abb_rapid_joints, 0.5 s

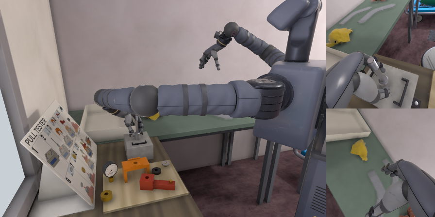R joints 111 46 -75 112 81 -97 64, 500 -169 366, 0 0 -100, 100 0 0, 96, tips 15 -12 123, 21 106 124, 4 106 125, -13 107 122, -28 104 102. L joints 91 50 -103 59 139 -82 -65, 556 318 113, -33 -10 -94, -30 95 1, 34, tips 16 -23 124, 24 -72 126, 6 -71 126, -10 -41 65, -21 -39 58. Torso joints 606. Base. Camera -125 812 505, 68 -66 -32, -70 -71 -1
T_ROB_R: MoveAbsJ [111.2,46.4,-74.9,111.9,81.2,-97.3,63.6], vmax, fine, tool0;
T_ROB_R: g_MoveTo 96.0;
T_ROB_R: Set_thumb [14.9,-12.0,123.1];
T_ROB_R: Set_index [21.1,105.6,124.2];
T_ROB_R: Set_middle [3.9,106.3,125.3];
T_ROB_R: Set_ring [-12.5,106.7,121.6];
T_ROB_R: Set_little [-28.1,104.4,102.2];
T_ROB_L: MoveAbsJ [90.9,49.8,-103.5,58.7,139.0,-81.7,-64.6], vmax, fine, tool0;
T_ROB_L: g_MoveTo 33.9;
T_ROB_L: Set_thumb [15.6,-22.6,124.1];
T_ROB_L: Set_index [23.9,-71.7,125.9];
T_ROB_L: Set_middle [6.5,-71.2,125.6];
T_ROB_L: Set_ring [-10.0,-41.1,64.6];
T_ROB_L: Set_little [-21.2,-38.6,58.3];
Set_torso [606.4];
Set_base [0.0,0.0,0.0];

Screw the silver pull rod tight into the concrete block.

T_ROB_L: MoveAbsJ [91.6,58.1,-105.3,71.0,137.5,-65.2,-49.6], vmax, fine, tool0;
T_ROB_L: g_MoveTo 34.1;
T_ROB_L: Set_thumb [15.4,-22.5,124.0];
T_ROB_L: Set_index [23.9,-71.8,125.9];
T_ROB_L: Set_middle [6.5,-71.4,125.6];
T_ROB_L: Set_ring [-9.9,-40.1,65.5];
T_ROB_L: Set_little [-21.4,-38.9,59.5];
